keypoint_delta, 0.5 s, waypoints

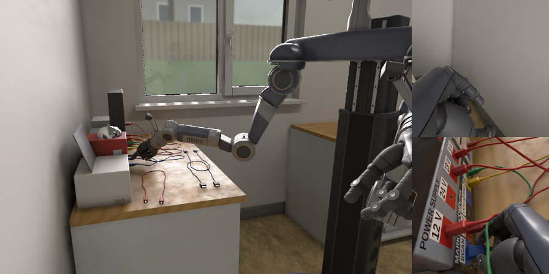R -324 370 1183, -82 55 -14, 0 24 97, 0, tips 5 39 122, 15 64 126, 7 44 65, -10 42 57, -22 41 52. L 216 180 357, -73 68 3, 5 1 100, 18, tips 15 -24 124, 15 -71 125, 6 -43 74, -10 -40 66, -21 -39 60. Base. Camera 1175, 0 23 97, 100 0 0

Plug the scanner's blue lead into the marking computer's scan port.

R498502504501496483501503512t511486503i500504499m500499506r500499509l501499506 L499500501501500503501500494t500500500i500500500m500500500r500500499l500500500 B500500500
